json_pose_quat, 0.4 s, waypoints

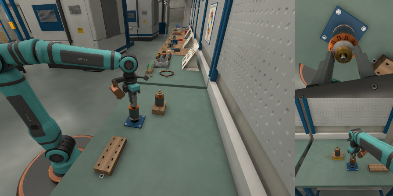R 473 270 147, 0 0 -100, 84 -54 0, 36. Camera 829 -254 555, -38 76 -52, 90 43 -3
{"arm": {"position": [0.473, 0.270, 0.147], "rotation": [0.001, 0.877, 0.480, 0.002], "gripper": 0.036}}

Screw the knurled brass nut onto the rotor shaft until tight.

{"arm": {"position": [0.473, 0.271, 0.148], "rotation": [-0.001, 0.556, 0.831, 0.001]}}
